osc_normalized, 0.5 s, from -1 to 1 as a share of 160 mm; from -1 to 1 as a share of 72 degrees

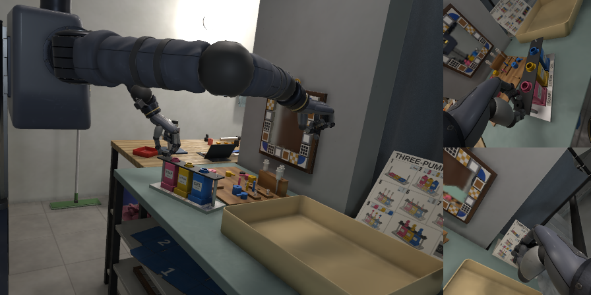R 688 -330 296, 43 1 -90, 90 0 43, 0, tips 21 44 80, 18 47 124, 6 44 75, -10 40 66, -22 39 60. L 431 120 132, -1 0 -100, -84 54 1, 18, tips 16 -31 124, 23 -64 124, 6 -64 124, -9 -41 58, -21 -41 52. Base. Camera -91 -1023 456, 54 81 -22, 84 -53 12

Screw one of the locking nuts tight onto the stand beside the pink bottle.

[0.000, 0.000, 0.000, 0.000, 0.000, 0.000, 1.00, 0.000, 0.000, 0.000, 0.000, 0.000, 0.000, 0.000, 0.000, 0.000, 0.000, 0.000, 0.000, 0.000, 0.000, 0.000, -0.001, 0.003, 0.004, -0.001, -0.006, -0.236, 0.95, -0.006, -0.006, -0.003, -0.003, 0.006, -0.001, 0.000, 0.000, 0.000, -0.005, -0.009, -0.008, 0.000, 0.000, 0.000, 0.000, 0.000, 0.000]
